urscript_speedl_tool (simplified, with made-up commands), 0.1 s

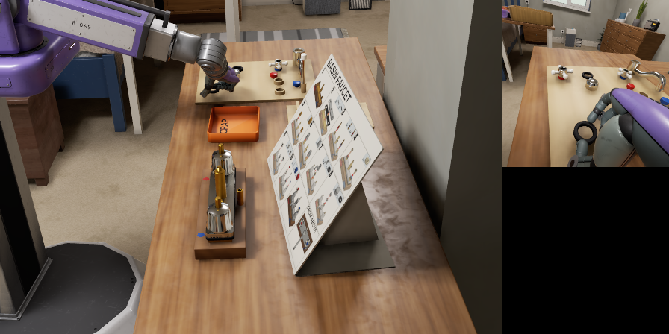R -142 801 1696, -36 90 25, 58 0 82, 11, tips 17 26 104, 17 72 105, 7 33 77, -8 30 70, -17 31 62. Camera 824, -2 53 85, 100 4 0

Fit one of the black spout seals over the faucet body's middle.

speedl(in_tool([0.001, -0.023, -0.062, 0.01, -0.01, 0.10]), a=5)
rq_move(233)
set_thumb([0.000, 0.000, 0.000])
set_index([0.000, 0.000, 0.000])
set_middle([0.000, 0.000, 0.000])
set_ring([0.000, 0.000, 0.000])
set_little([0.000, 0.000, 0.000])
